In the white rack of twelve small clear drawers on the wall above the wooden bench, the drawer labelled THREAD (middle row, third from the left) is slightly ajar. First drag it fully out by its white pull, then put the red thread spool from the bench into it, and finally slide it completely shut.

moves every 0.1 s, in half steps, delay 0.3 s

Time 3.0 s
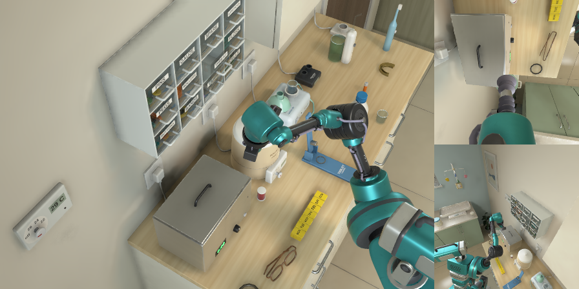C552 R514767446492598516594513467040e576756465

hold
R502494501
R502482501e503484499
R504466500499500502500e506468501
R504454500e505458498
R504444500e504454493
R503446499501500503500e505452494
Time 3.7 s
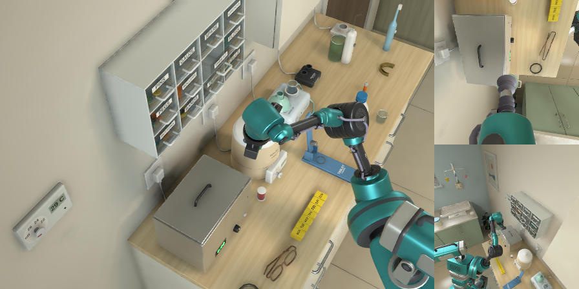C552 R515762446492598516593513467040e577752465

R502454501e506454497
R502460501e505456498
R502458501e506454497
R502456501e506454497
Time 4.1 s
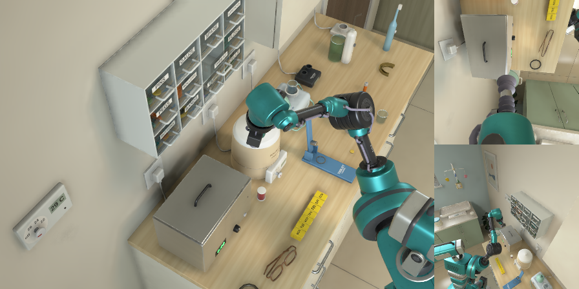C552 R516752446491598516593514467040e577745464

R500460500e505458498
R498462499e500462500
R496470498e496468500
R492484498499500497500e495474502
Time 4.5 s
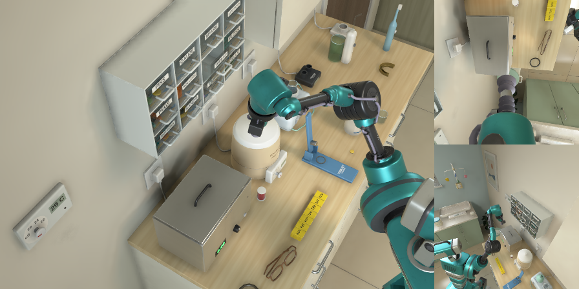C552 R516742446490598516593515467040e579735463

R488502498e490488502
R489508499501500498500
hold
hold
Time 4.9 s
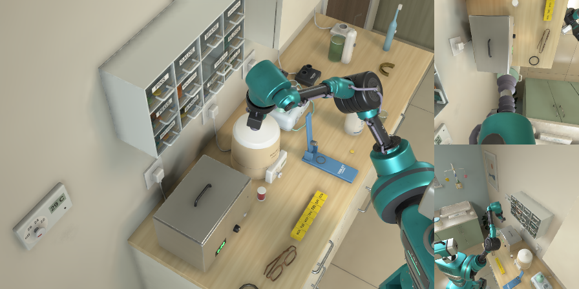C552 R515736446491598516593514467040e578727462

hold
R501492512503500508500
R499488524506500514500
R499484538510500523500
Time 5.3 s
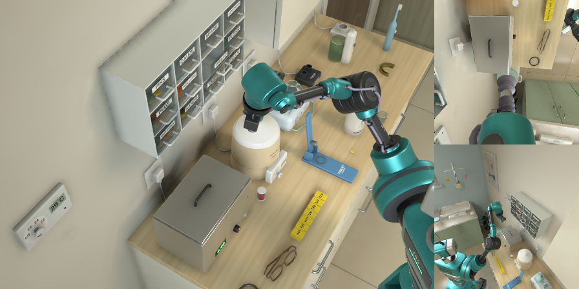C552 R514738446493598517594513467040e577727462

R495482545514500530500
R496480547514500530500
R495478549514500530500
R494478551515500532500
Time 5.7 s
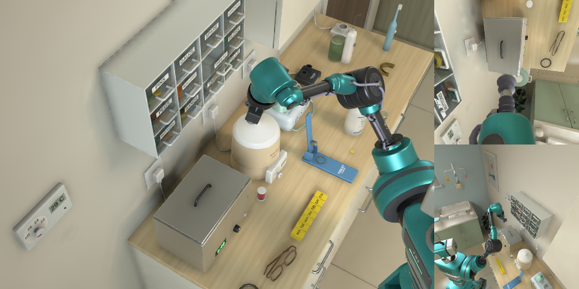C552 R513735452479595522591527468040e580727466

R494480551517500533500
R494480551516500531500
R495478549516500531500
R495478549515502532500
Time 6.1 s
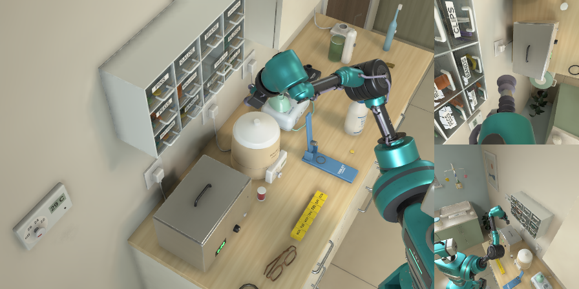C552 R512731463458585532581551472040e586729475

R495480549515502532500
R493482548514500530500
R493482544513500527500
R496486534511500522500
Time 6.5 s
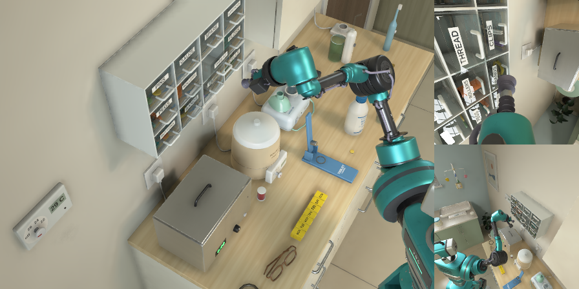C552 R511726475438566543564574480040e593736485

R498490521508500515500
R499496511
R501498503501500503500
hold
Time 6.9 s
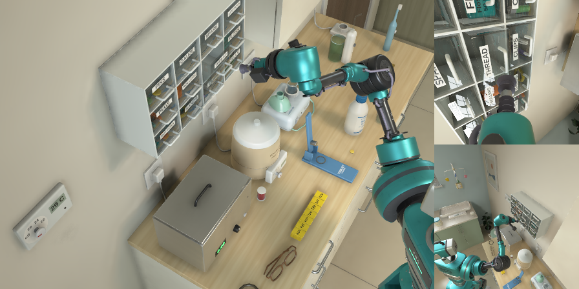C552 R510723483428551547551585487040e595741491

hold
R477502513
R453506525
R450510526
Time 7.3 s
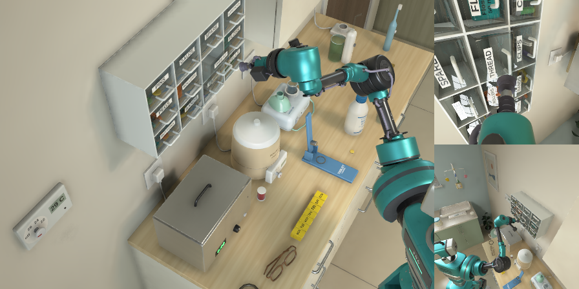C552 R510722483427550547550585487040e595741491

R463508524
R475508518
R483510511
R491512504
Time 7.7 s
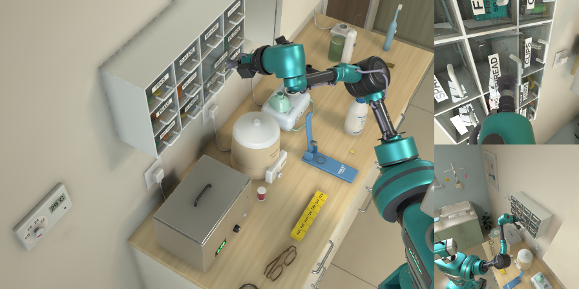C552 R500724489428550547551585487040e591741489

R499514502
R502512501
R500510500
hold
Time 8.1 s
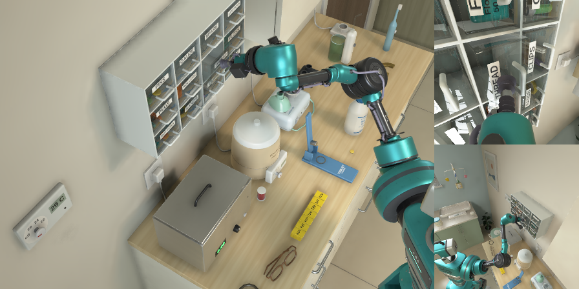C552 R498726490428550547550585487040e590741489

hold
hold
R509500496
R516500490
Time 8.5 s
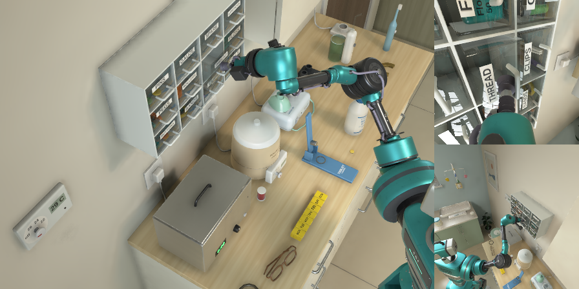C552 R498728490427550547550585487040e590743490

R527500482
R537500476
R541498474e512508511
R539498473e511508510
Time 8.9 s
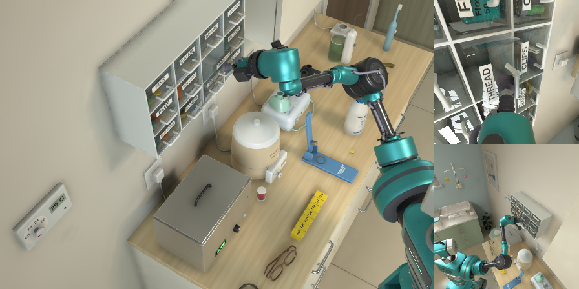C552 R501728488427550547550585487040e592743491

R534500477
R528500481
R521502486
R514500491
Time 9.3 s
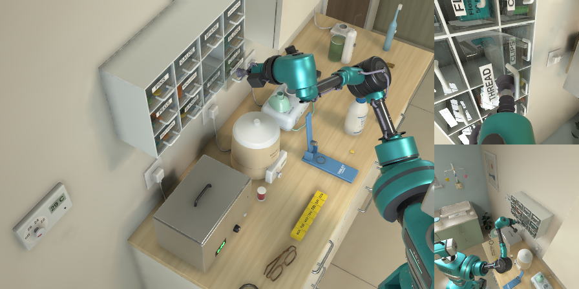C552 R510728482427550547550586487040e595745494

hold
R501500498
hold
hold
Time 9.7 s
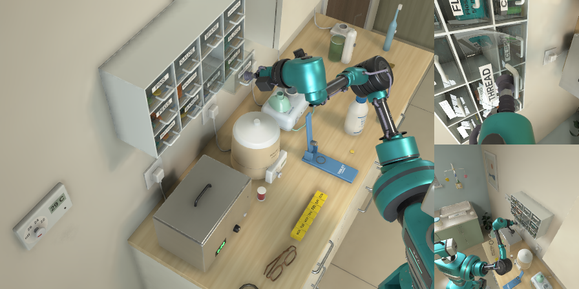C552 R513728480427550547550586487040e596745494

R500490500
R503480499
R516478490
R532482478
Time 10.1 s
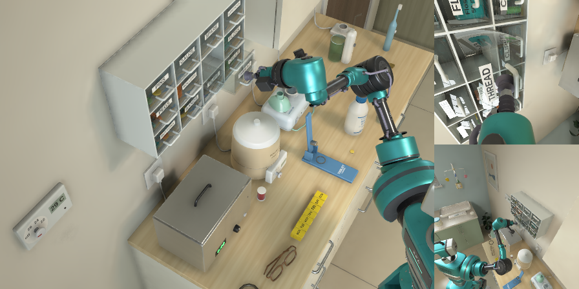C552 R513727480427550547550585487040e596745494

R544496471499500497500
R550510469496502495500
R545536474495502493500
R534562482494500490500
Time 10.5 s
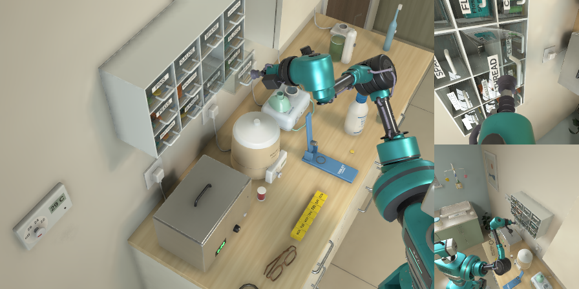C552 R518724477427550547550585487040e597743493

R522584491490500488500
R517598498489502487500e503550529
R511604501489502487500
R504604505489502487500
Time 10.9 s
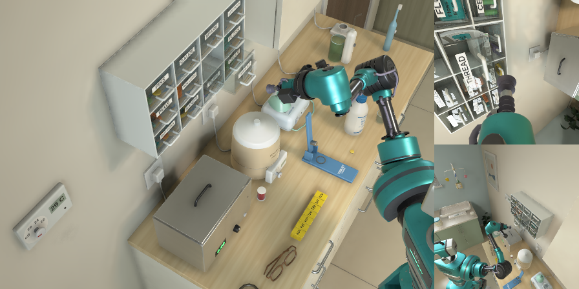C552 R526734472431556545555582483040e600746496

R501604507488502485500
R501604507488500485500
R501604507489500486500
R500604509489502486500
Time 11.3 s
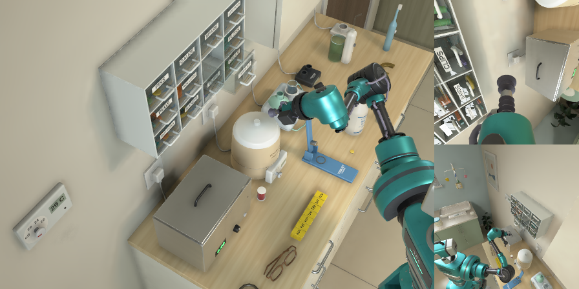C552 R528757473437566541562575476040e599760502

R500604509489502487500
R501604507489502487500e495608497
R499606506489502486500e506588492
R501604507489500486500e524566497
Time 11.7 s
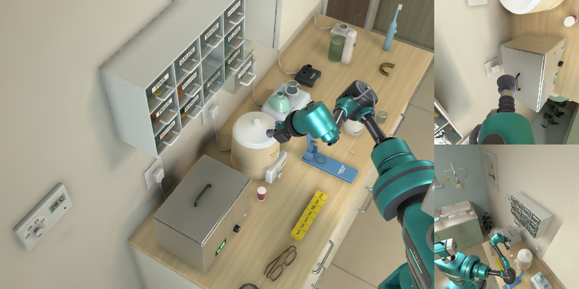C552 R529780474445575535569565469040e595780506

R501602507489500487500e538544501
R502606510489502486500
R500600509489502487500
R499604506489502487500
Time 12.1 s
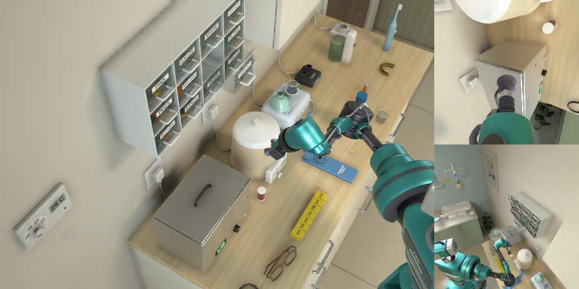C552 R529807476454585528576553463040e599803505

R501600507489502487500
R501592507490500488500
R502572505493500492500
R501548503494500495500
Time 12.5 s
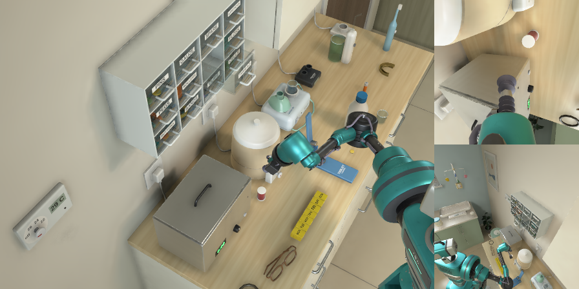C552 R529827478462590521580543458040e603811503

R502524501497500496500
R500508500
hold
hold
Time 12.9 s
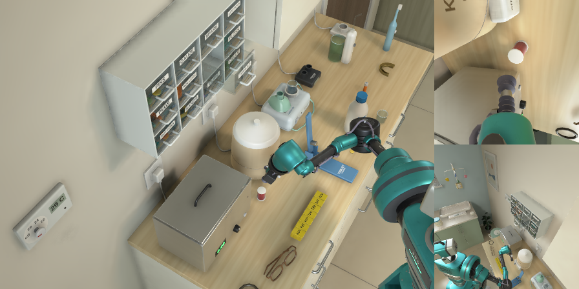C552 R529840479468593516582536456040e607816502

R499520502500500500460
R496542503
R495554502
R495552502
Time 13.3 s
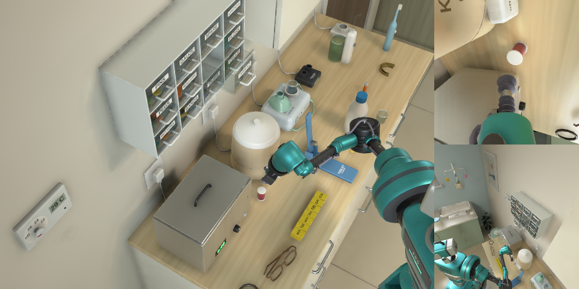C552 R529841479468593517582536456040e607816502

R494542503
R493530505
R493522505
R493516505
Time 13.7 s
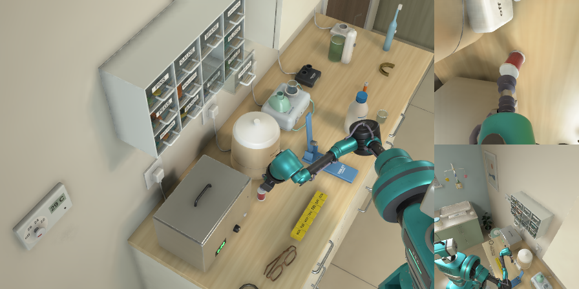C552 R528853479468593517582536456000e608818501

R495510502
hold
hold
hold
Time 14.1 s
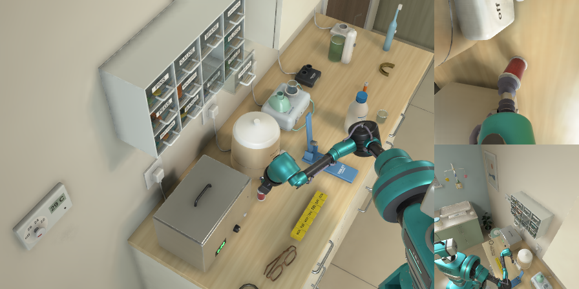C552 R526857480468593517582536456000e608818501

R500478500
R503452499503500504500
R506432497505500512500
R511424497510500516500
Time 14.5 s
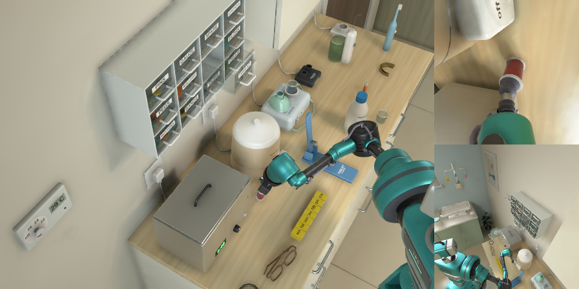C552 R526857480469594516582535456000e607819501

R509434496510500516500
R506454497505500512500
R503476499503500506500
hold
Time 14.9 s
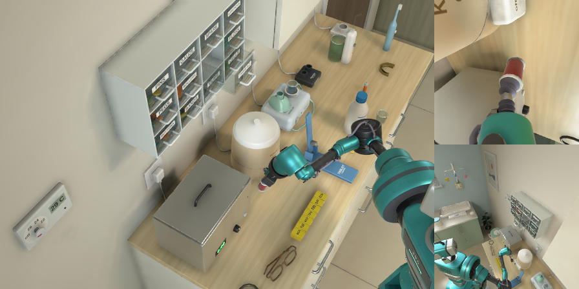C552 R528842480460589521579545458000e609817501

R500500500
hold
R500496500
R500476500501502503500
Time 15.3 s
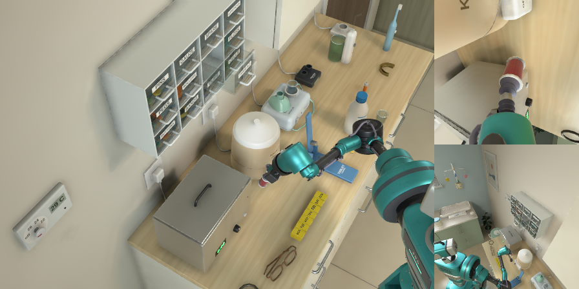C552 R528837479457587523577549459000e610817501

R500450500503502504500
R501422498503500506500
R500402500503500506500
R501396498503502506500
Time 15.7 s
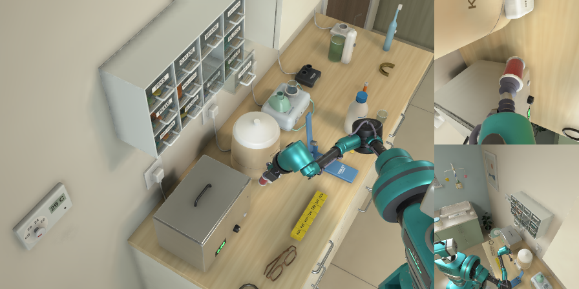C552 R528832479456587524576550458000e608816502

R500392496503502506500
R501392494505500507500
R502394492505500507500
R501394489504502509500
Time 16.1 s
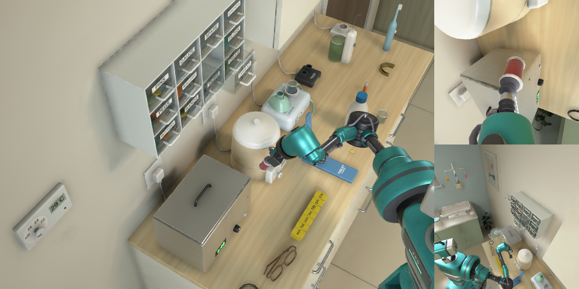C552 R528812479453584526573554459000e603810503

R501392489504502509500
R501392489504502509500
R502394488504502509500
R502394488504500509500
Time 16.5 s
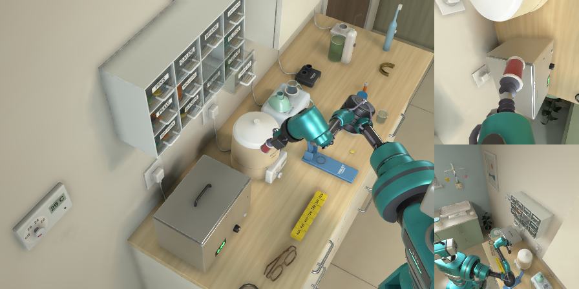C552 R529788477448580529570560461000e596795506

R502394488504500509500
R502392488506502510500
R503392486506502510500
R503394486506500510500e530404468
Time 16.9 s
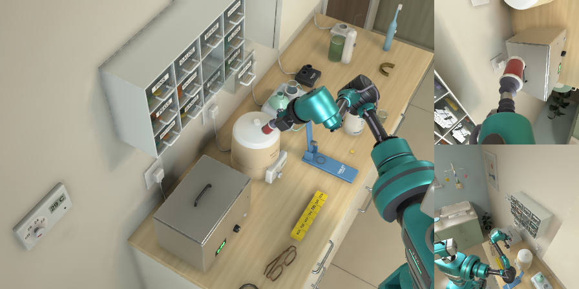C552 R529764474444576532566565462000e595774505

R501394489504500509500e536404460
R498392495503502511500
R490396497504502509500
R479396505504500509500
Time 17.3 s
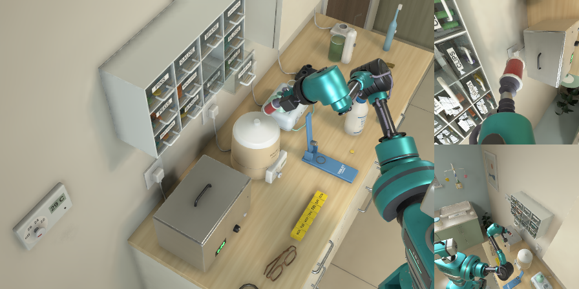C552 R530740472439571536561571464000e599752499

R470402514505500507500
R461418523505502507500
R452436527
R443462536503500504500
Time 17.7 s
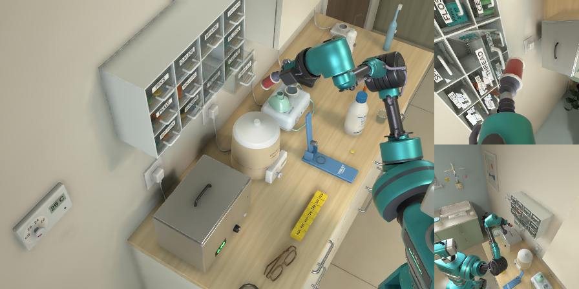C552 R527717472436567538557574465000e602735488

R435486543
R437504544500500500500
R444516539497500496500
R458530528493500487500
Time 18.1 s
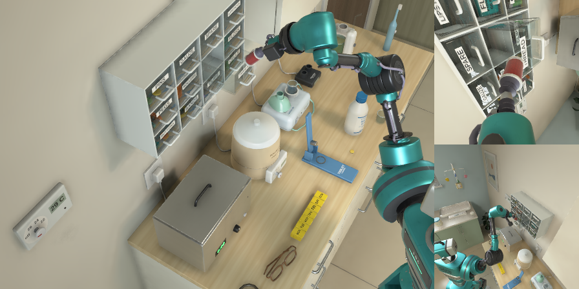C552 R516705478435565539555576466000e596727477

R472540519490500481500
R482544513488502480500
R489544508488502480500
R494538503491500486500
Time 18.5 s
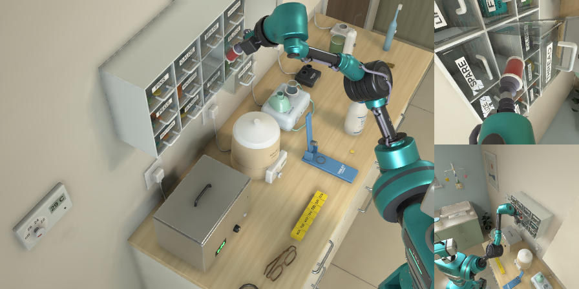C552 R505710485440571536561570463000e586728472

R497532501497500494500
R502528501
R502524501
R500514500
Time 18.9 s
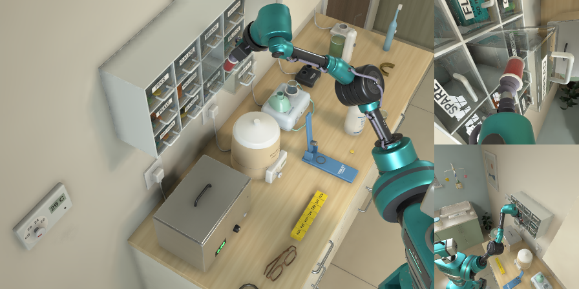C552 R503719487449580531568559458000e581729470

hold
hold
hold
R500500500500500500530
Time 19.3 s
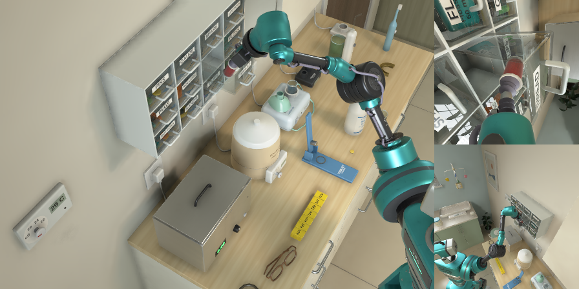C552 R503723487450581531569559458000e583731475

hold
R500500500
hold
hold
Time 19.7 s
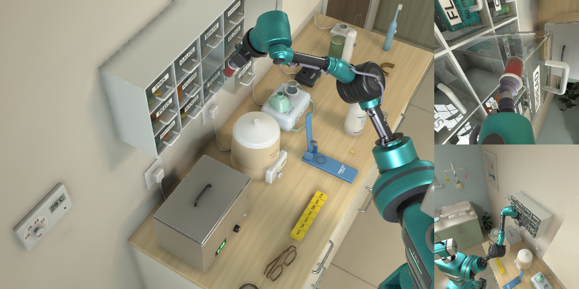C552 R503723487450581530569559457000e583731475

hold
R499500502
R496500503
R494500503
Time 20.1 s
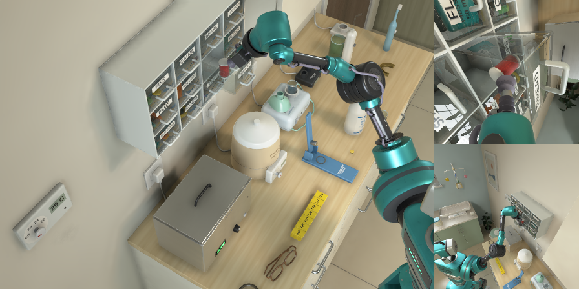C552 R503723487450581531569559458040e583731475

R492498503
R494494503
R494488503
R496484503
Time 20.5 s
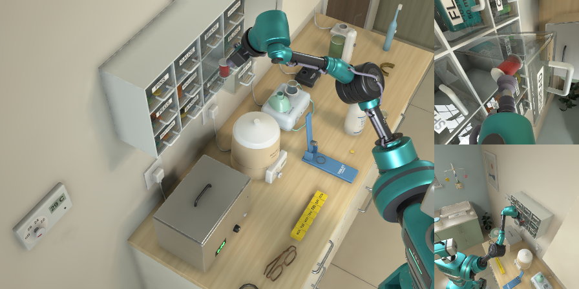C552 R502723488450581531569559458040e582731474

R500480500
R511472492
R524466479503500504500
R533468475505500507500
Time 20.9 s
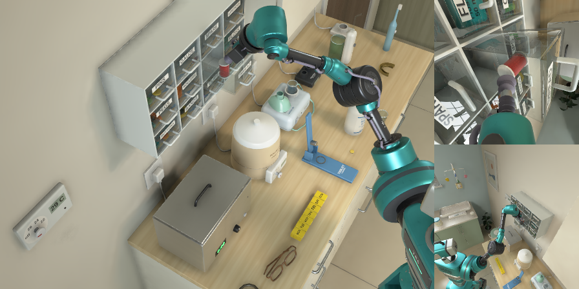C552 R501720488450581530569559458040e580730471

R537478476507498513500
R537490481509498518500
R540500483513496523500
R538510484516496526500
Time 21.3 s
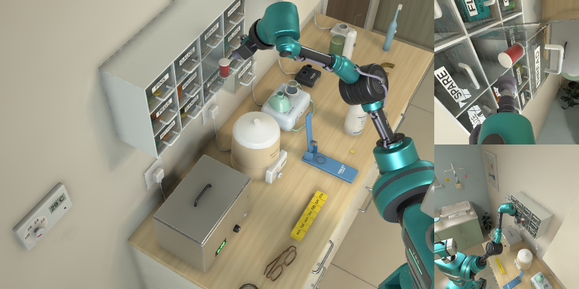C552 R507713484446578533566563459040e583728470

R528518485517496529500
R514530491517494529500
R502540496515494528500
R494540499513496523500
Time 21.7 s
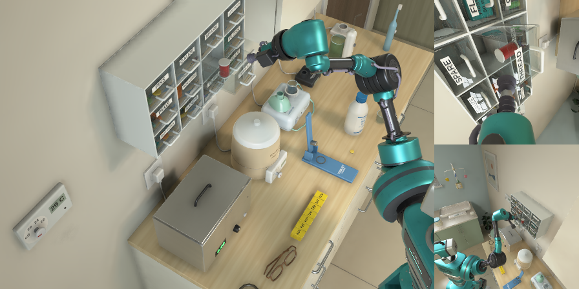C552 R515714480432562539554578468040e595732483

R494530499510498516500
R494518499506498510500
hold
R500502500
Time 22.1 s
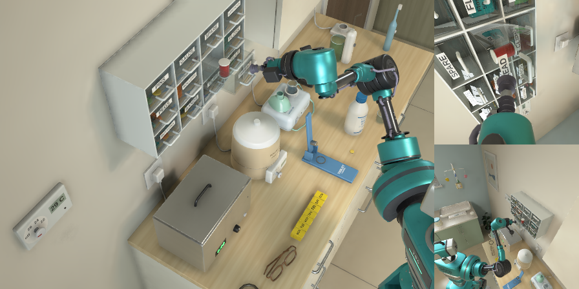C552 R515722479420542542537591480040e599745495

hold
hold
R489500508
R478500516
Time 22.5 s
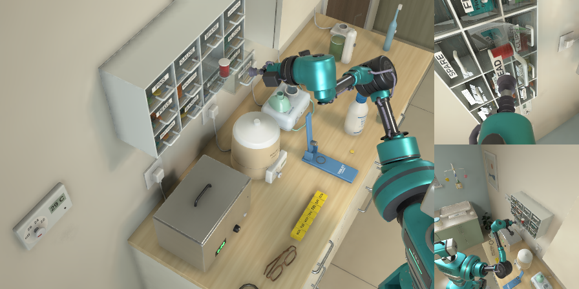C552 R515723479419540542536592481040e599747496

R473500518
R472500519
R466500523
R457500527
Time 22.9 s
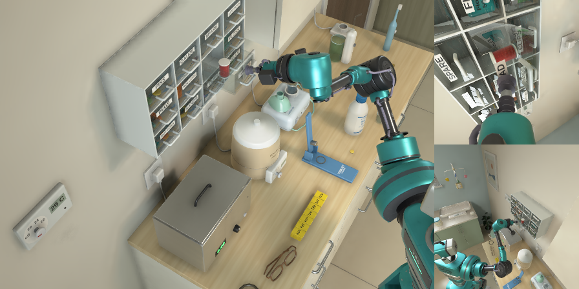C552 R512723481419541542536591481040e598747496

R453500530
R455500531
R458500528
R462500525
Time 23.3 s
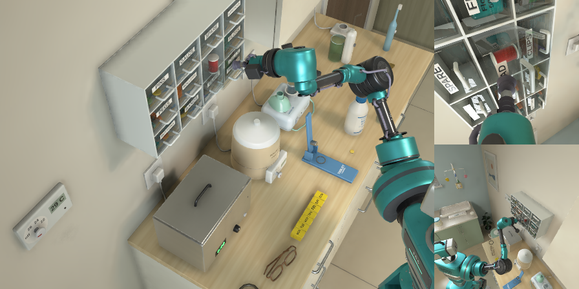C552 R503723487419541542536591481040e595745494

R469500520
R477500515
R483500511
R489500508
